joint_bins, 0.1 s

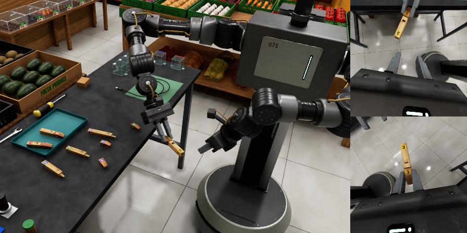R joints 97 75 -115 118 -32 8 -109, 480 -325 101, 34 60 -73, 87 -49 0, 18. L joints 88 -5 -86 71 -64 15 -120, 503 -168 141, -18 -54 -82, -95 31 0, 40. Torso joints 696. Camera 1297 1 843, -76 -28 -59, -39 92 7

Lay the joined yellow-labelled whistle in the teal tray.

125 135 131 127 131 110 146 0 128 128 128 128 128 128 128 93 128
